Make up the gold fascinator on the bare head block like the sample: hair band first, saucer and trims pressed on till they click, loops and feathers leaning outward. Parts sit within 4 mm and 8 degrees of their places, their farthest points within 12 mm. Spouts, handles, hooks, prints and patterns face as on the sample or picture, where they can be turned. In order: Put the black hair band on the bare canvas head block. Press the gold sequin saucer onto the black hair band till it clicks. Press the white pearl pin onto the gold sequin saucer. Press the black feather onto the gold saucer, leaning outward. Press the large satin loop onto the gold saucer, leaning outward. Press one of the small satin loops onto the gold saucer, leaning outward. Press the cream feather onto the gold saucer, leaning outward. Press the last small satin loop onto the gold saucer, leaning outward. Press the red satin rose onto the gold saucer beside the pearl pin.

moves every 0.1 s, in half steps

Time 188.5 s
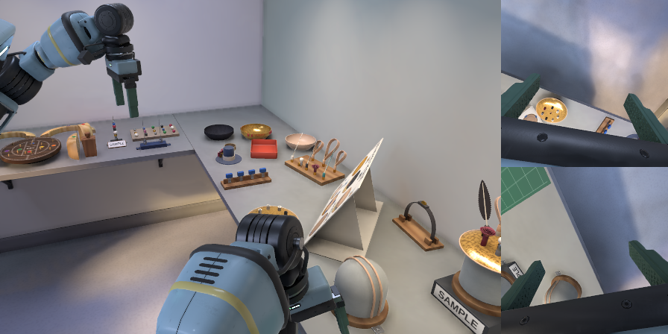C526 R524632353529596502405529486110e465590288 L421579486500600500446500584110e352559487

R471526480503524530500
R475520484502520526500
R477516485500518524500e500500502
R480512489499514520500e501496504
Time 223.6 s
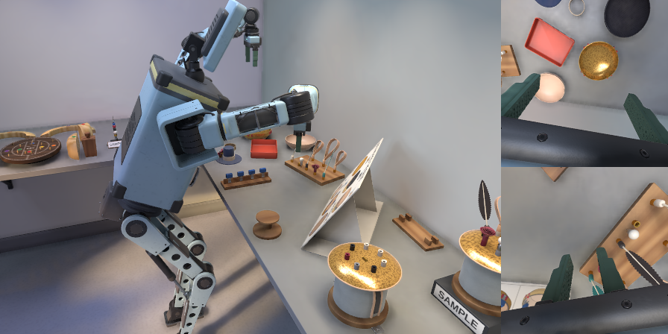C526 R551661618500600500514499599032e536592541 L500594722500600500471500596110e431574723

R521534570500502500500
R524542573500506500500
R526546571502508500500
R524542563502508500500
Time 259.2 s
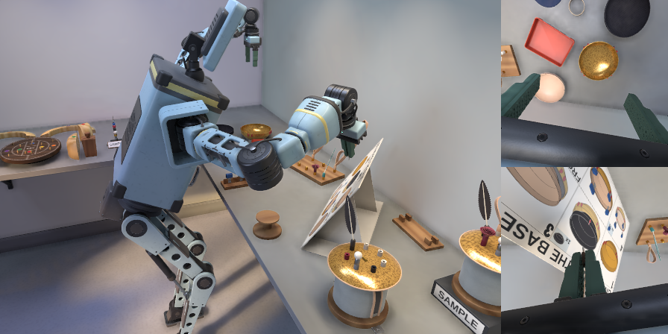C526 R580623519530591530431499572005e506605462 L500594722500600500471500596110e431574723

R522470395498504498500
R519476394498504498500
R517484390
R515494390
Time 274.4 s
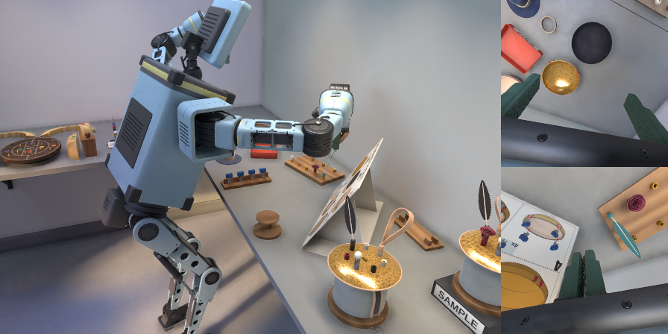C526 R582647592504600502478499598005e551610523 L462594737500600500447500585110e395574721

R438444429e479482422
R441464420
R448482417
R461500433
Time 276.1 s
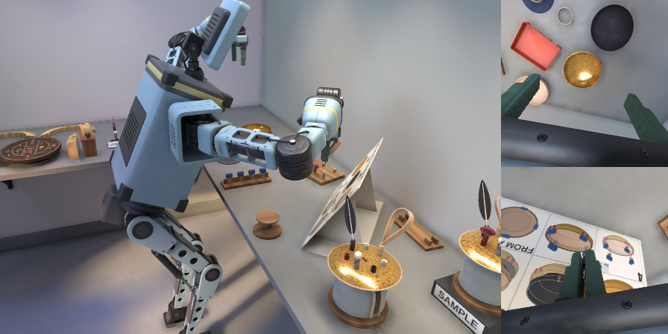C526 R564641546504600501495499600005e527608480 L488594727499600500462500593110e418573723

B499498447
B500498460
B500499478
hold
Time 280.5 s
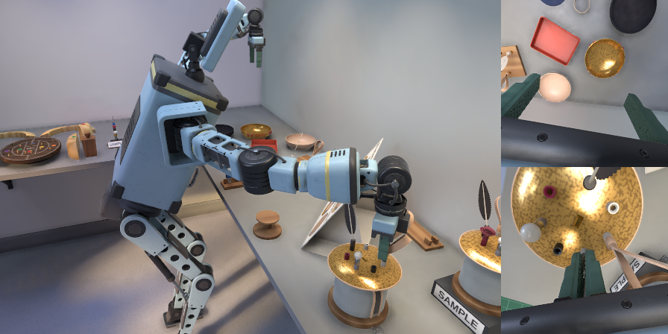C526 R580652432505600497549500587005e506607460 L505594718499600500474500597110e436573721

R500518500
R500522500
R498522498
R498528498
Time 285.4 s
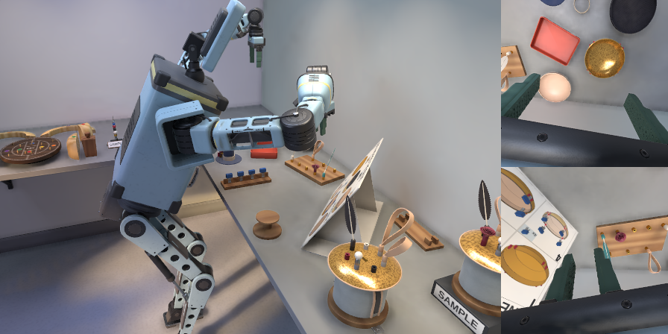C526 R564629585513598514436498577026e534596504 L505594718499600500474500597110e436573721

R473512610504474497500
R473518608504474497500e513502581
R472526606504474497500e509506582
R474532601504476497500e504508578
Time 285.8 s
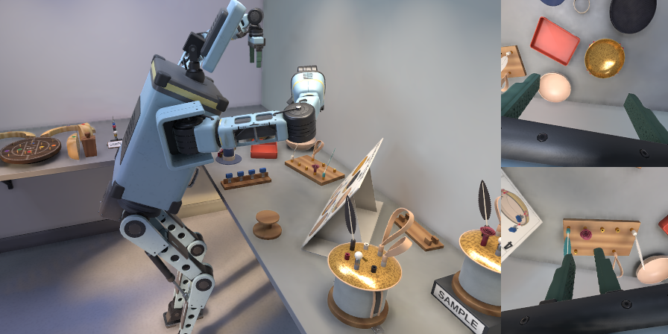C526 R558633608512598519422497563026e537597522 L505594718500600500474500597110e436574721

R476540601504478499500
R477552597502484500500
R478562591502492500500
R479570584502496500500
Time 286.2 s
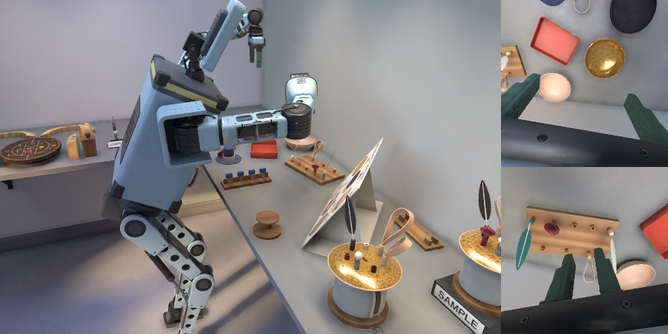C526 R552645629510597521416497554026e536602540 L505594718499600500474500597110e436573721

R482576576
R482584568e485536561
R485590559e484538553
R490594550
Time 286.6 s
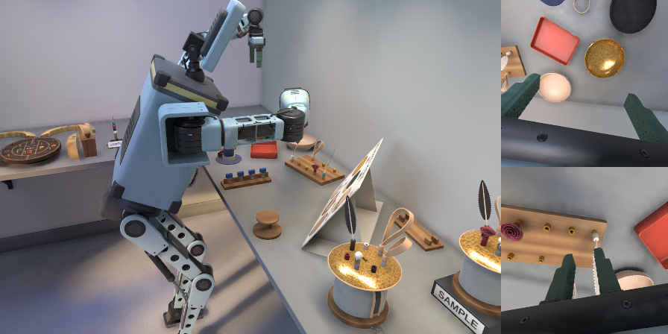C526 R549664643510597521416497554026e533611554 L505594718499600500474500597110e436573721

R491590542
R495570529
R497546519
R499522508
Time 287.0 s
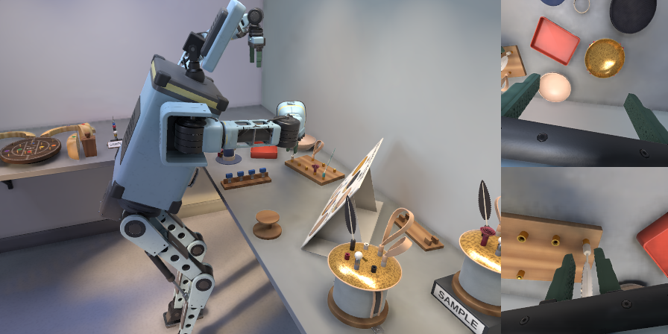C526 R547677649510597521416497554026e529619561 L505594718500600500474500597110e436573721

hold
hold
hold
R501510504
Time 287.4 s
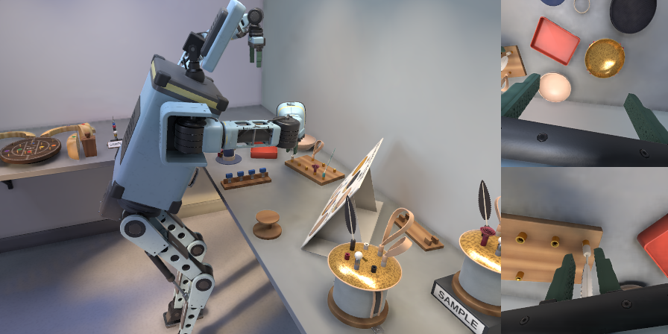C526 R548678649510597521416497554026e529620561 L505594718499600500474500597110e436574721

R503522508502500498500
R506530511
R506530513500500500500
R506526513
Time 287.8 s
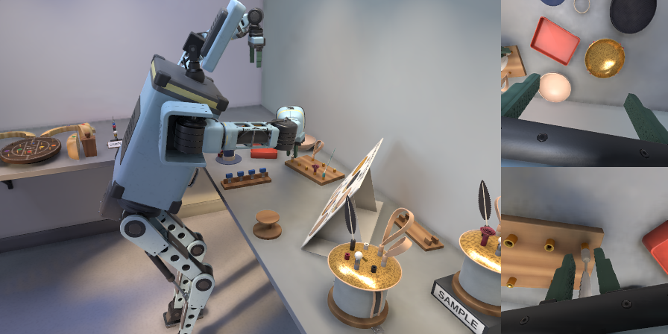C526 R549684651510597521416497554026e528623563 L505594718499600500474500597110e436574721

R506520509
R503514506
R503508504
R500504502
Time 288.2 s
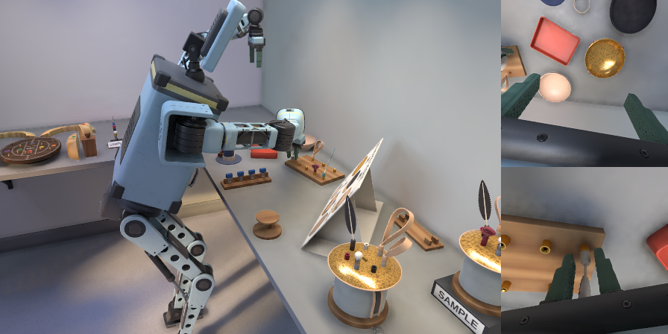C526 R549687652510597521416497554026e526625566 L505594718499600500474500597110e436574721

hold
R500500500500500500474
hold
hold
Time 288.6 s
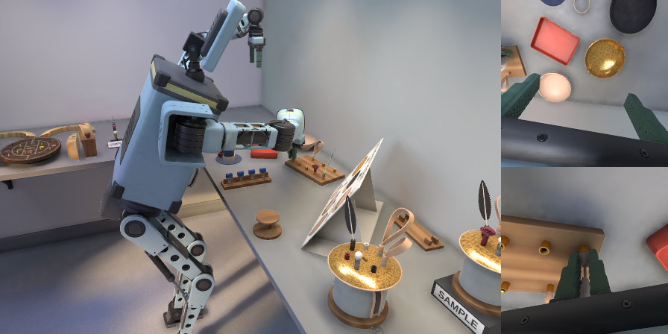C526 R549687652510597521416497554011e526625566 L505594718499600500474500597110e436574721

hold
hold
R500492500
R500482500e504484499
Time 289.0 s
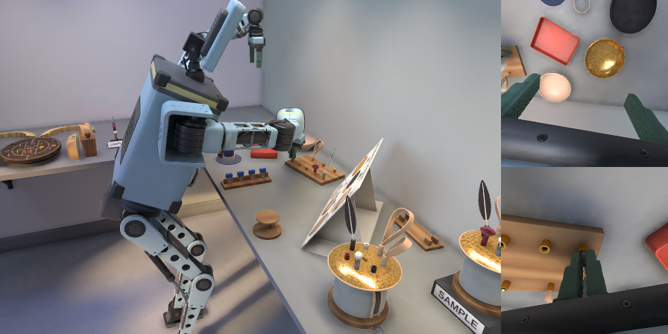C526 R549686652510597521416497554006e526625566 L505594718499600500474500597110e436574721

R500472500e505476495
R500468500
R500476500
hold
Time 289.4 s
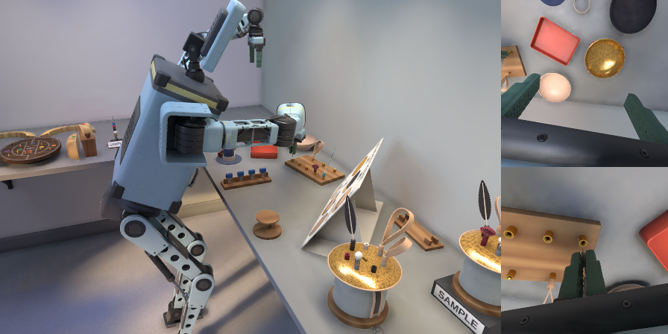C526 R549680652511597521416497554006e527621565 L505594718499600500474500597110e436574721

hold
hold
R495486495
R490468485
R485442470
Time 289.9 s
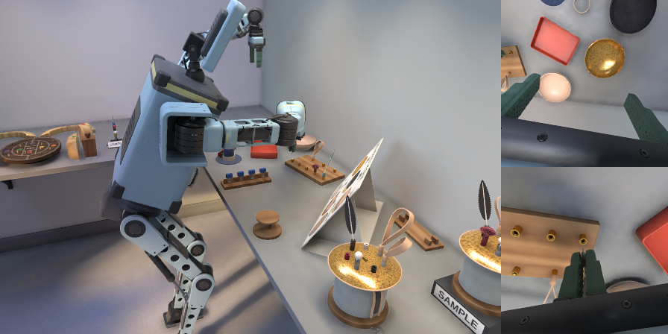C526 R548675650511597522416497554006e528619563 L505594718499600500474500597110e436574721

R479424457
R479416443
R481418432e524454435
R487424421498502500500e522456424
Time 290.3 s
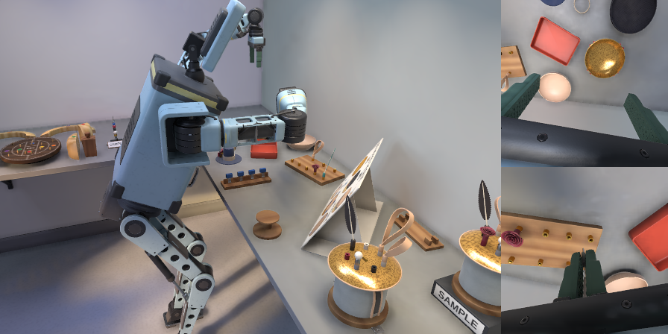C526 R544657638511597522416497554006e534610550 L505594718500600500474500597110e436573721

R490432414498506500500e518462422
R495444406498512502500e515472415
R500446401498516502500e510474409
R504456398498522500500e504478410
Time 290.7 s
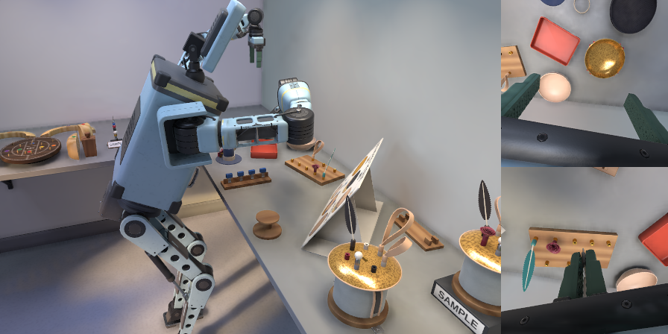C526 R544645617513597521422497562006e537604532 L505594718499600500474500597110e436574721

R508460395498528500500e498478411
R509466393500530500500e493486404
R511474391498530500500e487488407
R513476391498530500500
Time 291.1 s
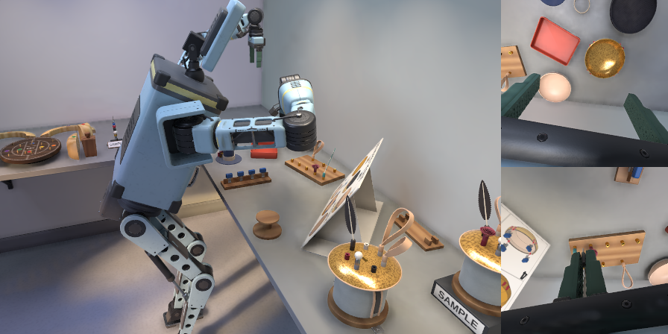C526 R546638594517597517437498578006e536600512 L505594718500600500474500597110e435573721

R515480390500530500500
R515484390500530500500
R515482392498528500500
R515482392498528500500
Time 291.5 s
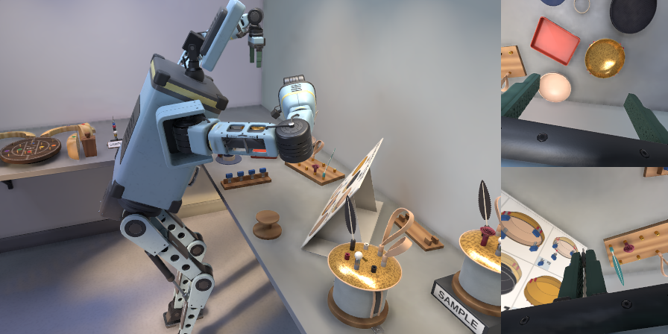C526 R549634570521597513455498589006e530600492 L505594718499600500474500597110e435573721

R517484392498530500500e454494414
R519482392500530500500
R517482392500530500500
R519482392498530500500
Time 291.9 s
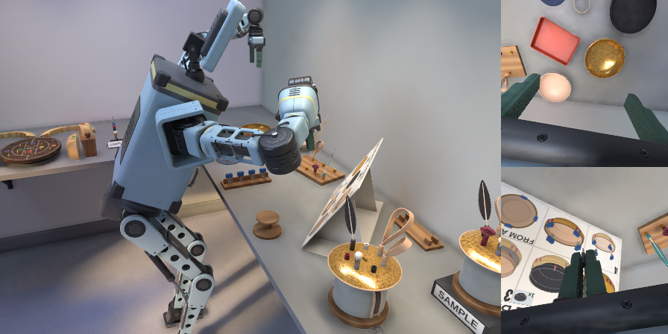C526 R553630546523597508477498597006e519600474 L505594718500600500474500597110e436573721

R519484392498530500500
R521484393498530498500
R521486393500528498500
R523484393500528500500
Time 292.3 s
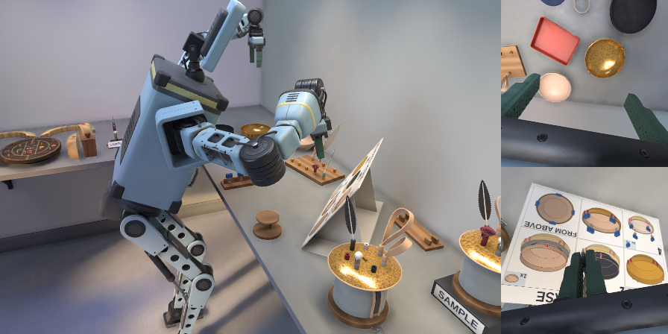C526 R558627523525597502498498600006e508602462 L505594718500600500474500597110e436574721

R523484393498530500500
R523486393498530498500e457502472
R523486393498530498500e459502474
R525484393500530498500e466502479
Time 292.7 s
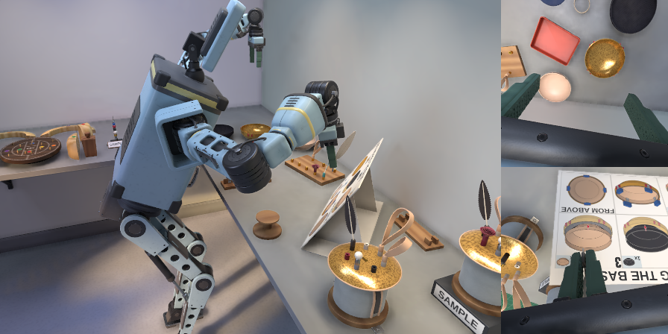C526 R563624499524597495521499598006e498603455 L505594718499600500474500597110e436573721

R525486393500530500500e473502486
R525486393498530500500
R525490393498528498500
R525494393498528498500
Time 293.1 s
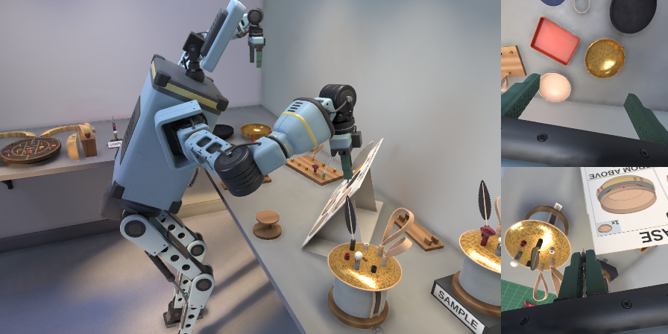C526 R568621475523597490541499591006e493603452 L505594718499600500474500597110e436573721

R525498393498530498500
R523504393498530498500
R523512393500530498500
R520524396500528498500
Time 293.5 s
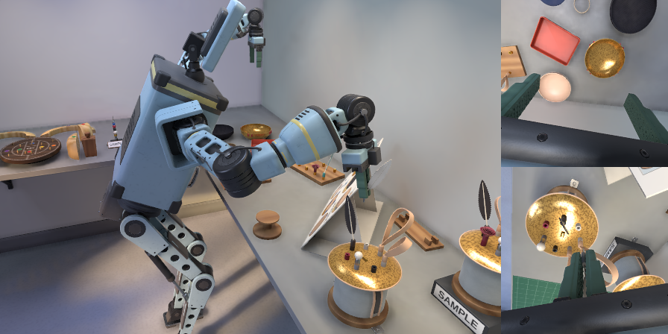C526 R573623452520597485561499579006e493604452 L505594718500600500474500597110e436573721

R518536398498526498500
R513550407498524500500
R509564419498518500500
R504576435498510498500
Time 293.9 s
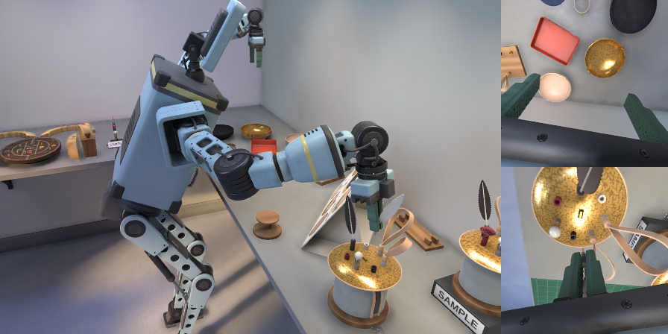C526 R575635432517597481572501569006e493606452 L505594718500600500474500597110e436573721

R498580450500506498500
R497566468
R497546484
R497522496
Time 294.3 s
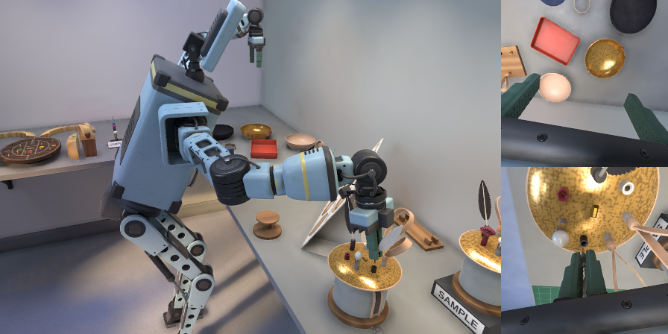C526 R574647426517597481574500568006e490608450 L505594718500600500474500597110e436573721

R498506500
hold
hold
R502506502
R502514502
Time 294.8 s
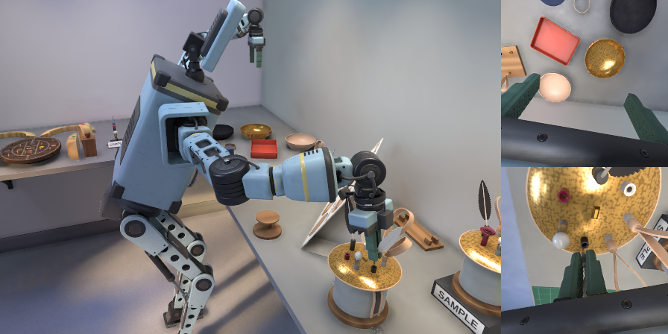C526 R574648426518597481573500568006e489608450 L505594718499600500474500597110e436573721

R500516502
R500514500
R500516500
R500518500
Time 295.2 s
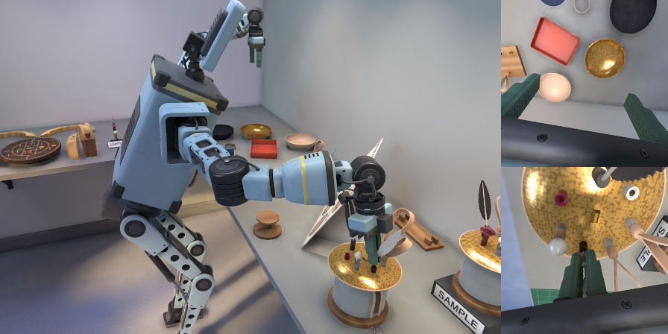C526 R574651426518596480573500568006e489609450 L505594718500600500474500597110e436573721

R500522500
R500522498
R498526498
R498534498
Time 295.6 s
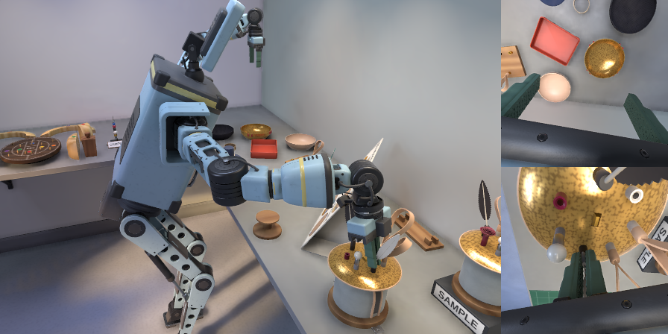C526 R574653426519596480573499568006e488609450 L504594718500600500474500597110e436573721

R497540496503500506500
R497542496
R499540496
hold
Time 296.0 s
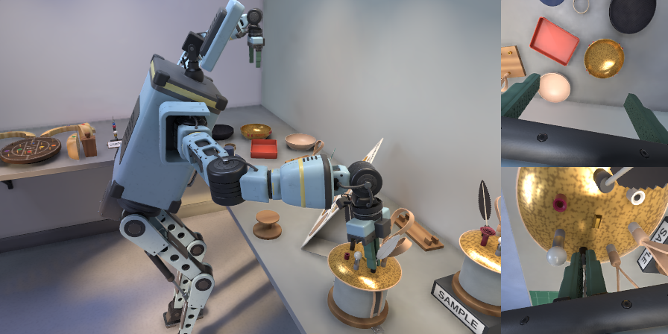C526 R574654426520596480573499568006e488609449 L504594718500600500474500597110e436573721

hold
R498526498
R498514500
R498506500
R498498500
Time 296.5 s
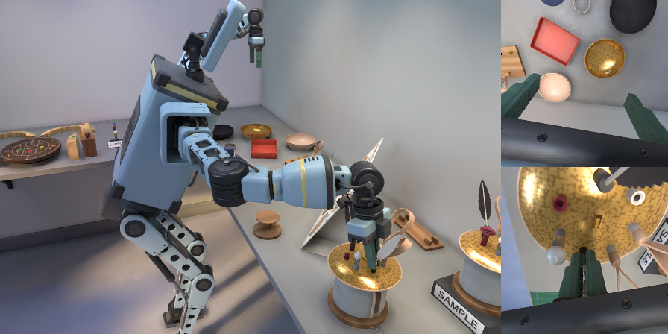C526 R574654426518596480573500568006e488609450 L505594718499600500474500597110e436574721

R498496500
hold
hold
R500500500
R500502502500500500513
